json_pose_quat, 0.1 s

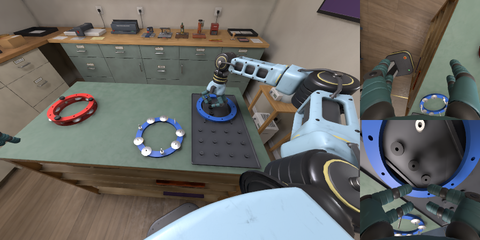R 479 -395 63, -6 14 -99, -93 -36 0, 23, tips 19 -20 109, 19 20 109, -19 19 109, -19 -19 109. L 437 342 199, 0 0 -100, 98 -21 0, 112, tips 19 66 131, 19 -66 131, -19 -66 131, -19 66 131. Base. Head -26 49. Camera 123 -35 497, 59 -29 -76, -44 -90 0
{"right": {"position": [0.479, -0.395, 0.063], "rotation": [0.043, -0.822, 0.564, 0.064], "gripper": 0.023, "thumb": [0.019, -0.020, 0.109], "index": [0.019, 0.020, 0.109], "middle": [-0.019, 0.019, 0.109], "ring": [-0.019, -0.019, 0.109]}, "left": {"position": [0.437, 0.342, 0.199], "rotation": [0.000, -0.779, -0.627, 0.000], "gripper": 0.112, "thumb": [0.019, 0.066, 0.131], "index": [0.019, -0.066, 0.131], "middle": [-0.019, -0.066, 0.131], "ring": [-0.019, 0.066, 0.131]}, "base": [0.000, 0.000, 0.000], "head": [-0.460, 0.856]}

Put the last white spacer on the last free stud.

{"right": {"position": [0.503, -0.469, 0.050], "rotation": [0.037, -0.826, 0.560, 0.054]}}
